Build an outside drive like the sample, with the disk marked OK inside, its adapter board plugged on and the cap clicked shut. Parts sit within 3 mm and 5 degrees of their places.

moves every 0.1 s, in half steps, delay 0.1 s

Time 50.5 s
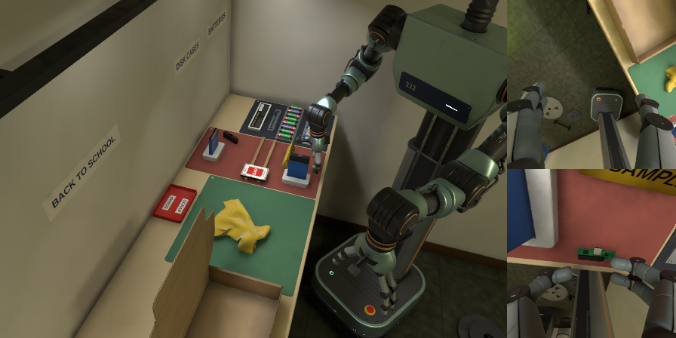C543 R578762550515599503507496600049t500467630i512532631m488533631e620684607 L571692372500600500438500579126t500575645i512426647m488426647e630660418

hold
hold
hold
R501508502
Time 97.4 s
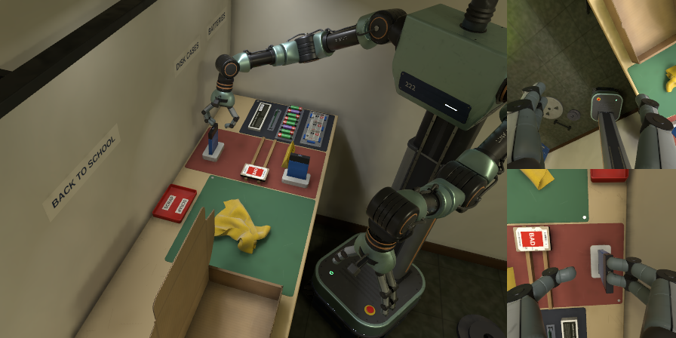C543 R483730559491597479404497526040t500471630i512528631m488528631e562665602 L571692372500600500438500579126t500575645i512426647m488426647e630660418

R516496488
hold
R504498500
hold
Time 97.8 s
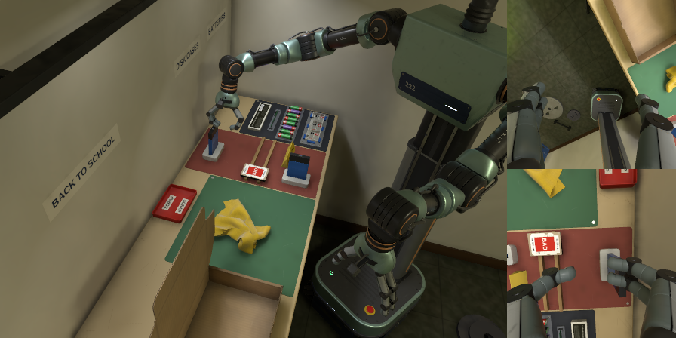C543 R485729557492597477404498527040t500471630i512528631m488528631e563665603 L570692372500600500438500579126t500575645i512426647m488426647e630660418

hold
hold
hold
hold
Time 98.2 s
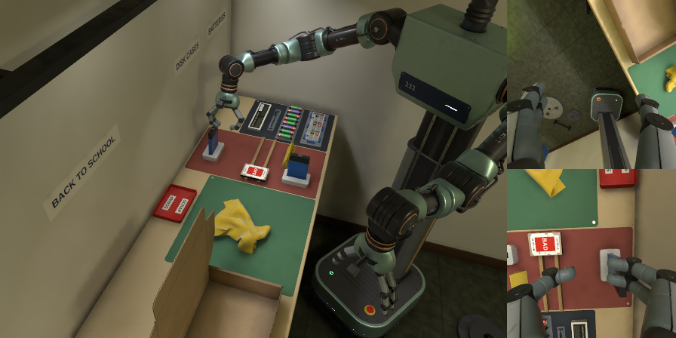C543 R485729557492597477404499527040t500471630i512528631m488528631e563665603 L570692372500600500438500579126t500575645i512426647m488426647e630660418

hold
hold
hold
hold
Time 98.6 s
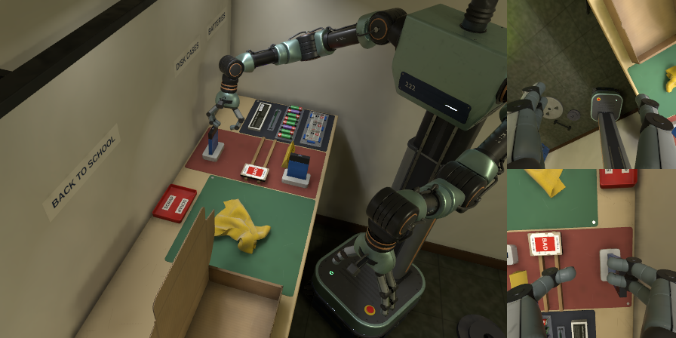C543 R485729557492597477404499527040t500471630i512528631m488528631e563665603 L570692372500600500438500579126t500575645i512426647m488426647e630660418

done
